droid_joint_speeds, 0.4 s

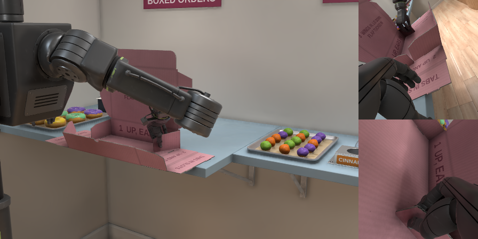R joints 48 50 -66 113 -128 52 172, 491 -122 879, 23 -11 -97, 44 90 0, 0, tips 13 32 104, 18 41 105, 2 41 104, -11 41 102, -24 40 92. L joints 61 88 -85 99 138 -54 -90, 394 365 913, 5 -17 -98, -27 95 -18, 61, tips 13 -3 105, 17 -76 106, 4 -76 106, -10 -76 102, -23 -78 91. Torso joints 742. Base. Camera -575 -910 1262, 81 54 -22, 55 -83 0

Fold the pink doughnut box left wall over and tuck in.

[0.00, 0.00, 0.00, 0.00, 0.00, 0.00, 0.00, 1.00, -0.001, -0.001, 0.002, 0.000, 0.000, 0.000, 0.000, 0.000, 0.000, 0.000, 0.000, 0.000, 0.000, -0.003, -0.001, -0.37, -0.30, -0.14, -0.64, 0.81, -0.32, -1.03, 0.25, 0.000, 0.000, 0.000, 0.000, 0.000, 0.000, 0.000, 0.000, 0.000, 0.000, 0.000, 0.000, 0.000, 0.000, 0.000, 0.000, 0.000, 0.000, 0.000]
